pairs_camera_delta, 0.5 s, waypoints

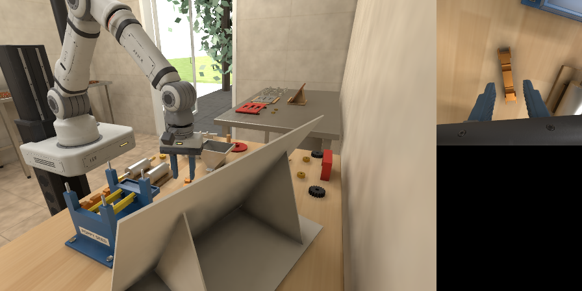R -99 83 660, 0 92 39, -99 -4 9, 38. Base. Camera 1245, -2 -92 -39

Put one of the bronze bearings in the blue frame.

position x=+2 y=+42 z=+17 rotation rx=+0.4 ry=-1.2 rz=-1.3
